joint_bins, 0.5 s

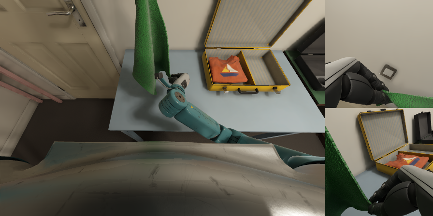R joints 25 9 -58 119 -38 -99 126, 473 -43 143, 69 38 -62, 48 -88 0, 0, tips 15 36 125, 21 51 126, 5 45 123. L joints 128 13 -83 107 55 -115 78, 494 58 492, 44 34 -83, -88 -2 -47, 0, tips 15 -40 126, 23 -53 127, 4 -49 126. Torso joints 302. Base. Head 1 66. Camera 130 1 553, 41 0 -91, 1 -100 0

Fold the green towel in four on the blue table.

128 128 128 128 128 128 128 0 128 128 128 128 128 128 128 128 128 128 128 128 128 128 128 128 1 128 128 128 128 128 128 128 128 128 128 128 128 128 128 128
